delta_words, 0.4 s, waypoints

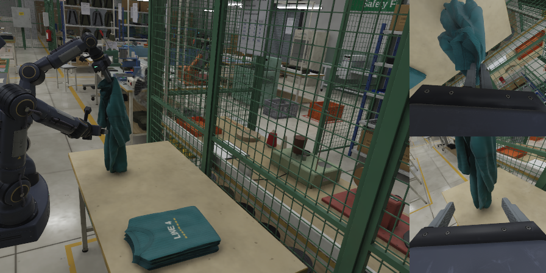R -486 545 1414, 2 39 92, 100 1 -2, 97. L -485 343 1676, 33 89 31, 12 -37 92, 7. Base. Camera 904, 3 35 94, 100 -8 0

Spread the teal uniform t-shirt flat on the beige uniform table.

R right 3 down 6 near 13 tipnear 11 cw 1 close 3 L right 10 near 11 tipright 1 close 3
